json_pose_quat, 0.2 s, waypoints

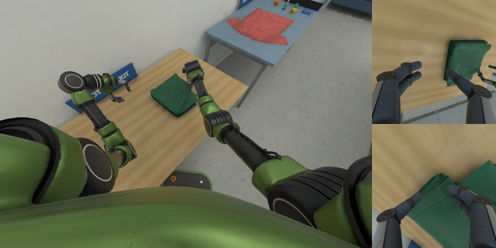R 788 63 107, 23 6 -97, -94 -23 -24, 53, tips 0 -33 145, 12 34 147, -12 40 146. L 516 397 232, 28 -19 -94, 75 -57 34, 49, tips 0 33 145, 12 -32 147, -12 -32 146. Base. Camera 97 9 773, 45 5 -89, 11 -99 0
{"right": {"position": [0.788, 0.063, 0.107], "rotation": [0.094, -0.781, 0.613, -0.075], "gripper": 0.053, "thumb": [0.000, -0.033, 0.145], "index": [0.012, 0.034, 0.147], "middle": [-0.012, 0.040, 0.146]}, "left": {"position": [0.516, 0.397, 0.232], "rotation": [0.150, 0.883, 0.438, 0.083], "gripper": 0.049, "thumb": [0.000, 0.033, 0.145], "index": [0.012, -0.032, 0.147], "middle": [-0.012, -0.032, 0.146]}, "base": [0.000, 0.000, 0.000]}

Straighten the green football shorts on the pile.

{"right": {"position": [0.777, 0.057, 0.141], "rotation": [0.092, -0.770, 0.626, -0.077], "gripper": 0.049, "index": [0.012, 0.032, 0.147], "middle": [-0.012, 0.032, 0.146]}, "left": {"index": [0.012, -0.033, 0.146]}}
